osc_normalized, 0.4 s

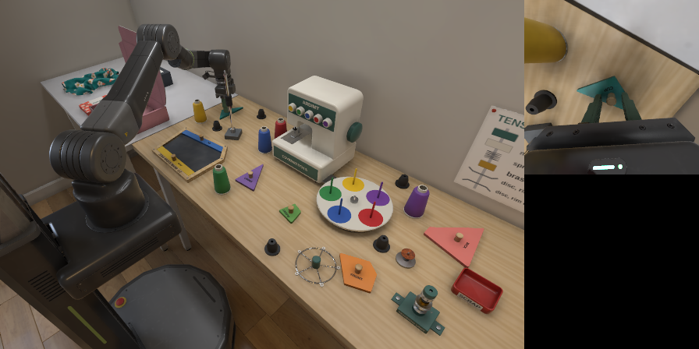R 708 359 29, 0 -1 -100, 86 50 0, 36. Base. Camera -10 -696 709, 49 57 -66, 73 -68 -5

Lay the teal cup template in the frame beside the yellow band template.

[0.001, -0.002, -0.002, 0.000, 0.000, 0.000, 1.00, 0.000, 0.000, 0.000]
